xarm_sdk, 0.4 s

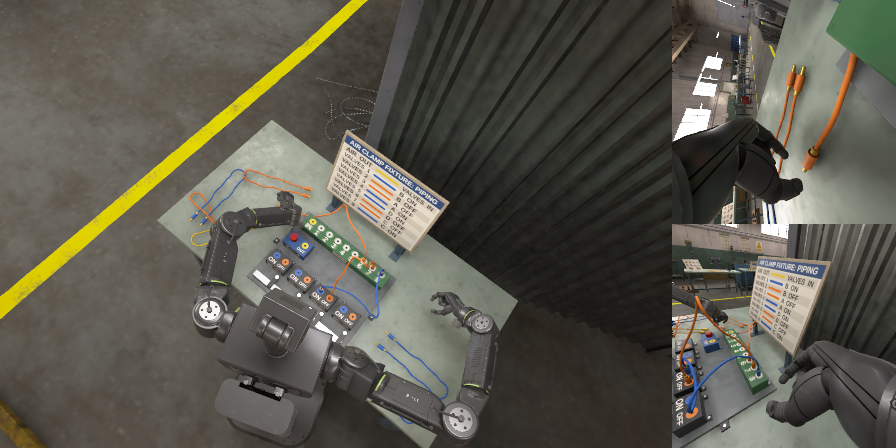R 372 -423 281, -15 55 -82, 97 26 0, 14, tips 12 21 104, 13 58 105, 6 36 63, -9 34 55, -18 33 50. L 656 239 30, 1 57 -82, -100 0 -1, 17, tips 13 -19 104, 13 -59 105, 5 -36 63, -8 -34 55, -18 -33 50. Base. Camera -108 -98 1652, 42 5 -90, 32 -94 10
right.set_servo_cartesian([372.4, -422.9, 280.8, -179.7, -35.1, 104.9])
right.set_gripper_position(144)
right.move_thumb(12.4, 20.9, 104.4)
right.move_index(13.0, 58.2, 105.0)
right.move_middle(5.6, 36.1, 62.7)
right.move_ring(-8.6, 33.6, 55.3)
right.move_little(-18.3, 32.8, 50.0)
left.set_servo_cartesian([655.9, 239.0, 30.3, -179.6, 34.9, -89.9])
left.set_gripper_position(176)
left.move_thumb(12.6, -18.6, 104.4)
left.move_index(12.8, -59.5, 105.0)
left.move_middle(5.0, -36.4, 62.7)
left.move_ring(-8.2, -33.5, 55.1)
left.move_little(-18.0, -32.7, 49.7)
base.move(0.0, 0.0, 0.0)

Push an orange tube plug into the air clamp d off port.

right.set_servo_cartesian([372.5, -423.0, 280.8, -179.8, -35.0, 104.9])
right.set_gripper_position(143)
right.move_thumb(12.3, 21.0, 104.4)
right.move_index(12.9, 58.6, 105.0)
right.move_middle(5.6, 36.1, 62.8)
right.move_ring(-8.7, 33.6, 54.6)
right.move_little(-18.0, 33.2, 49.5)
left.set_servo_cartesian([656.3, 249.4, 37.7, -179.8, 36.5, -89.9])
left.set_gripper_position(172)
left.move_thumb(12.8, -19.5, 104.3)
left.move_index(12.7, -59.0, 105.1)
left.move_middle(4.9, -36.4, 62.2)
left.move_ring(-8.2, -33.5, 55.0)
left.move_little(-17.8, -32.8, 49.2)
base.move(0.1, 0.1, 0.0)
